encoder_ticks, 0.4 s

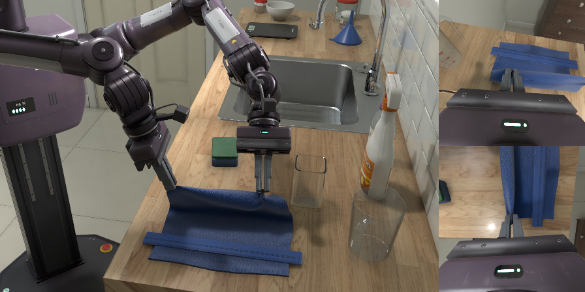R joints 129 -9 -122 66 -48 40 129, 579 138 91, 22 26 -94, 76 -65 0, 5. L joints -45 131 33 83 -18 29 104, 693 290 90, 59 -45 -67, -62 -78 -2, 5. Torso joints 608. Camera 1273 -222 666, -70 48 -53, 57 82 1
3511,1949,664,2794,1500,2498,3512,5,1535,3540,2420,2992,1842,2372,3228,5,608

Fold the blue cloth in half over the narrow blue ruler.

3461,1972,613,2754,1522,2493,3451,6,1419,3622,2473,2916,1896,2327,3271,6,608
